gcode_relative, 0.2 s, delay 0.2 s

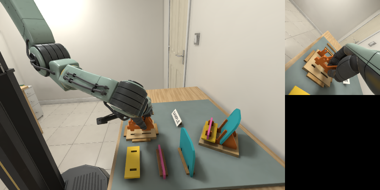R 488 -252 915, 26 15 -95, 23 95 22, 1, tips 20 46 148, 31 66 150, 8 65 150, -13 51 67. Camera 381 -684 1241, 22 89 -41, 96 -27 -6

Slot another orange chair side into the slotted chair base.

G91 G1 X-0.2 Y-0.3 Z-4.3 A0.0 B0.0 C0.0 S0.0
